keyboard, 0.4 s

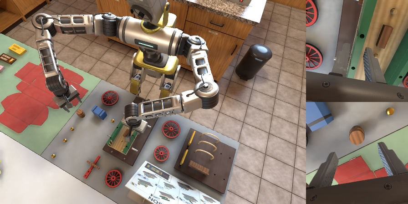R -416 834 425, 0 100 0, -67 0 -74, 70. L -67 814 278, 0 100 0, -89 0 45, 24. Base. Camera 953, 2 88 48, 100 -2 0

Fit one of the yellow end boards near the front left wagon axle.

L> d63 r22 s2
